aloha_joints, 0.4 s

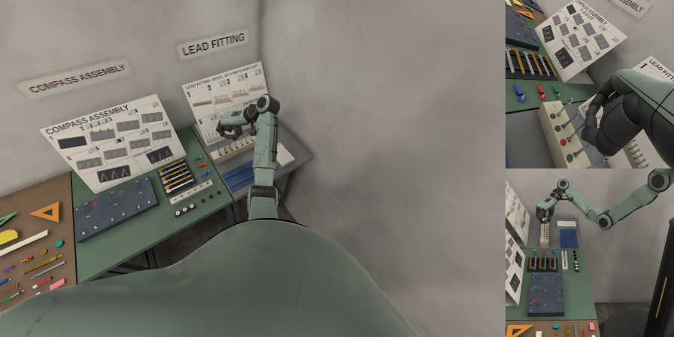R joints -10 36 83 50 -100 -58, 640 276 911, -2 23 -97, 7 97 23, 0, tips 22 49 128, 26 62 129, 8 54 76, -14 52 68. Torso joints 563. Base. Head 14 56. Camera 97 16 1532, 54 14 -83, 25 -97 0
[-0.176, 0.626, 1.454, 0.872, -1.742, -1.005, 0.00, 0.022, 0.049, 0.128, 0.026, 0.062, 0.129, 0.008, 0.054, 0.076, -0.014, 0.052, 0.068, 0.563, 0.000, 0.000, 0.000, 0.250, 0.980]

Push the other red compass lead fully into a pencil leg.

[-0.180, 0.619, 1.438, 0.864, -1.730, -1.017, 0.00, 0.023, 0.059, 0.123, 0.027, 0.054, 0.125, 0.008, 0.054, 0.079, -0.014, 0.051, 0.070, 0.563, 0.000, 0.000, 0.000, 0.250, 0.980]
